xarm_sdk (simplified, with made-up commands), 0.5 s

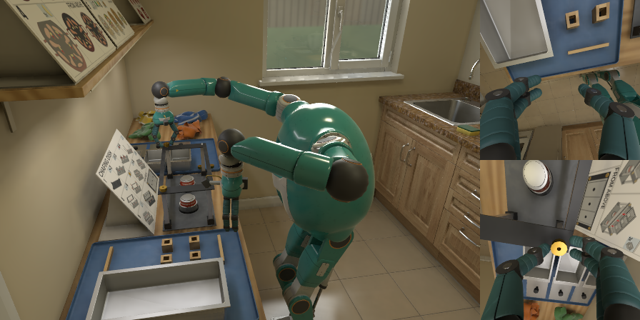R 575 -296 188, 1 1 -100, 97 24 1, 29, tips 0 -24 146, 12 23 147, -12 23 147. L 360 342 199, 1 1 -100, -25 -97 -1, 57, tips 0 38 145, 12 -37 147, -12 -37 147. Base. Camera 456 1148 775, -13 -89 -43, -99 15 -1
right.set_servo_cartesian([574.9, -295.9, 188.2, 179.6, -0.3, 104.1])
right.set_gripper_position(199)
right.move_thumb(0.0, -23.9, 145.5)
right.move_index(11.5, 22.5, 146.5)
right.move_middle(-11.5, 22.8, 146.7)
left.set_servo_cartesian([360.0, 342.4, 199.4, -179.2, -0.1, -14.3])
left.set_gripper_position(385)
left.move_thumb(0.0, 37.6, 145.4)
left.move_index(11.5, -36.8, 146.8)
left.move_middle(-11.5, -36.6, 146.9)
base.move(0.0, 0.0, 0.0)

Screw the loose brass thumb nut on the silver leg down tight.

right.set_servo_cartesian([573.3, -297.5, 188.1, 179.6, -0.3, 103.2])
right.set_gripper_position(30)
right.move_thumb(0.0, -16.9, 145.6)
right.move_index(11.5, 13.8, 146.6)
right.move_middle(-11.5, 14.1, 146.7)
left.set_gripper_position(388)
left.move_thumb(0.0, 37.8, 145.4)
left.move_index(11.5, -37.6, 146.8)
left.move_middle(-11.5, -37.0, 147.0)
base.move(0.0, 0.1, 0.0)
